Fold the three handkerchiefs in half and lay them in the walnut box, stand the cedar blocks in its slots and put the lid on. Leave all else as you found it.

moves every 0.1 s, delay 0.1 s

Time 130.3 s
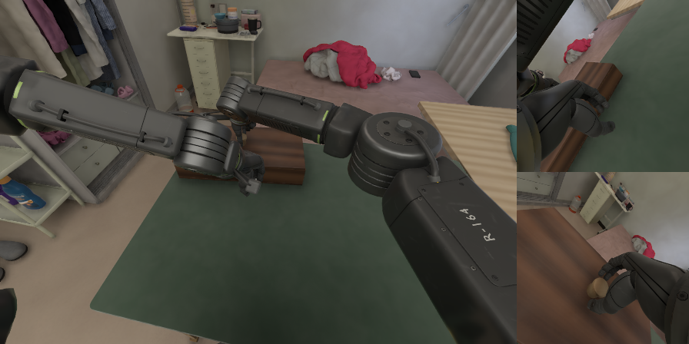C546 R487594378503600503501497600044t513511604i520568605m506568605r491534556l482533550e545549306 L495592327500600500449500414024t512479605i520443605m505443606r492466555l482467550e412523300

R499452477t500493500i500507500m500507500e511471498
R498452467i500508500m500508500e515460495
R498461465t500494500e514458493
R499472471i500502500e510466493
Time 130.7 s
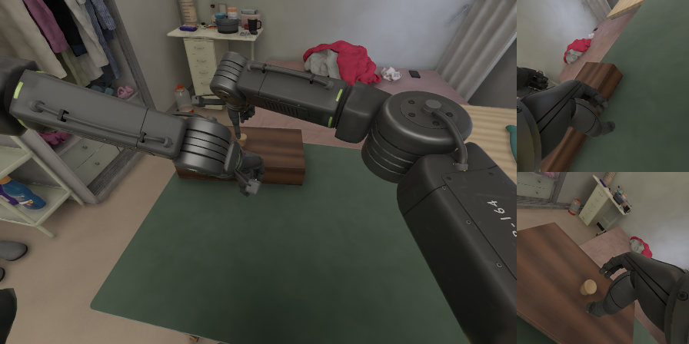C546 R486581371503600504501496600058t513504604i520575605m506575605r491534556l482533550e550539305 L495592327500600500449500414024t512479605i520443605m505443606r492466555l482467550e412523300

R500483480e505475494
Re501485496
hold
hold
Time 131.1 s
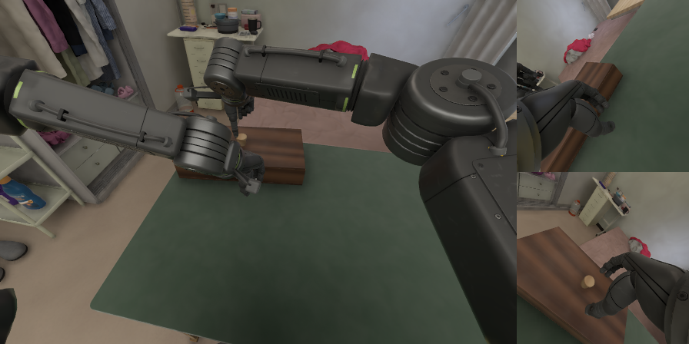C546 R486576366503600504501496600060t513503604i520576605m506576605r491534556l482533550e551532303 L495592327500600500449500414024t512479605i520443605m505443606r492466555l482467550e412523300

hold
hold
hold
hold
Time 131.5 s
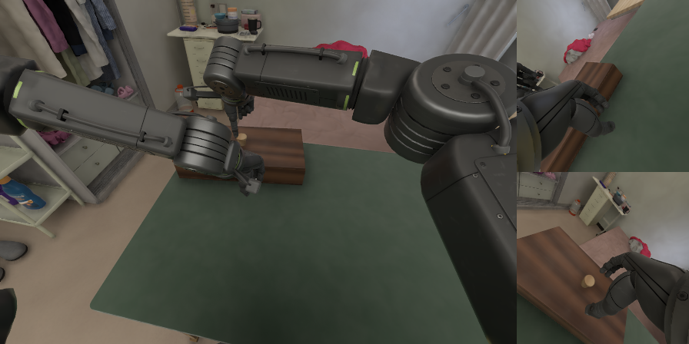C546 R486576366503600503501497600060t513503604i520576605m506576605r491534556l482533550e551532303 L495592327500600500449500414024t512479605i520443605m505443606r492466555l482467550e412523300

hold
hold
hold
hold
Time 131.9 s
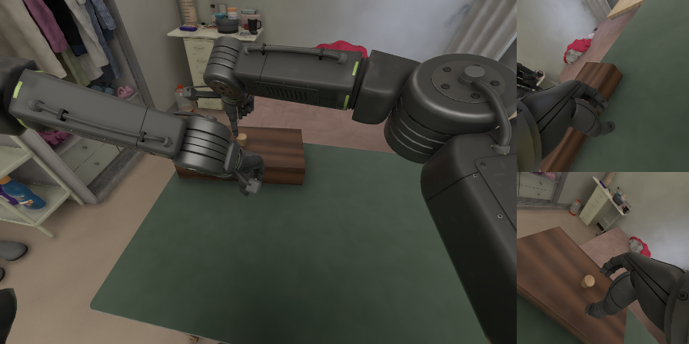C546 R485576366503600503501497600060t513503604i520576605m506576605r491534556l482533550e551532303 L495592327500600500449500414024t512479605i520443605m505443606r492466555l482467550e412523300

done
